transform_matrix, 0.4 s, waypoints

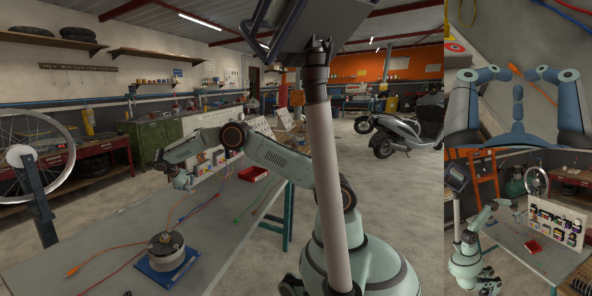R 593 91 849, 7 -59 -80, -9 80 -59, 22, tips 0 -19 132, 16 10 133, -16 10 133. Base. Camera -164 689 1333, 63 -72 -28, -76 -65 -5
matrix: -0.994 -0.088 0.072 0.593 -0.114 0.799 -0.590 0.091 -0.006 -0.594 -0.804 0.849; gripper: 0.022; thumb: 0.000 -0.019 0.132; index: 0.016 0.010 0.133; middle: -0.016 0.010 0.133
base: 0.000 0.000 0.000

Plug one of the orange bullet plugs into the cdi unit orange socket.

matrix: -0.992 -0.096 0.084 0.612 -0.127 0.796 -0.592 0.069 -0.010 -0.598 -0.802 0.814; thumb: 0.000 -0.019 0.133
